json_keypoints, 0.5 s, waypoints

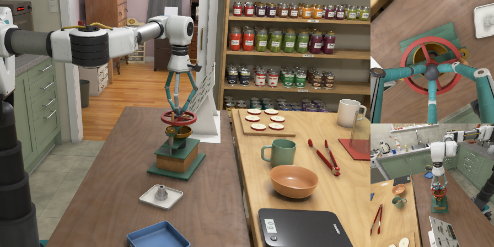R 657 -59 226, 0 0 -100, -96 -27 0, 22, tips 0 -19 198, 16 8 199, -14 8 199. Base. Camera 564 -1395 700, 8 93 -37, 100 -8 3
{"arm": {"points": [657.0, -58.9, 346.0, 677.2, -52.9, 226.0, 636.4, -64.4, 226.1], "thumb": [0.0, -19.0, 198.4], "index": [16.0, 7.7, 198.9], "middle": [-13.8, 8.3, 198.6]}, "base": [0.0, 0.0, 0.000]}

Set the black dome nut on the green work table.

{"arm": {"points": [654.6, -54.1, 392.0, 667.5, -50.2, 272.0, 641.6, -57.4, 272.0], "thumb": [0.0, -7.9, 195.4], "index": [6.5, -0.4, 194.9], "middle": [-3.5, -0.7, 194.3]}, "base": [0.1, 0.0, 0.000]}
